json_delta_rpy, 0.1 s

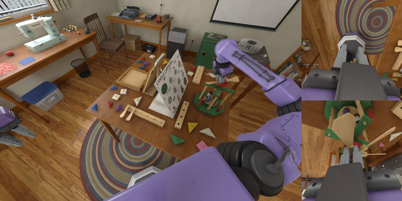R 399 -595 1001, -8 -39 -92, 98 -20 0, 11. L 400 329 1051, 0 0 -100, 50 -87 0, 27. Base. Camera 107 -29 1428, 57 -24 -79, -39 -92 0

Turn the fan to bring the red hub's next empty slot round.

{"right": {"position": {"x": 0.5, "y": 0.1, "z": 0.7}, "rotation": {"roll": 0.0, "pitch": 0.0, "yaw": -1.9}, "grip": 0.07}}
